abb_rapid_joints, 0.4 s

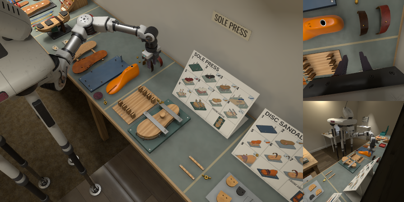R joints -32 102 92 92 -102 -88 26, 771 -138 970, 0 0 -100, 100 8 0, 35. Torso joints 644. Base. Camera 72 -943 2043, 39 45 -80, 75 -66 -1
MoveAbsJ [-31.7,102.2,91.9,91.6,-102.1,-87.7,25.7], vmax, fine, tool0;
g_MoveTo 35.5;
Set_torso [643.6];
Set_base [0.0,0.0,0.0];

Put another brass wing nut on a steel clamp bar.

MoveAbsJ [-36.7,101.3,93.4,79.6,-101.5,-88.6,35.4], vmax, fine, tool0;
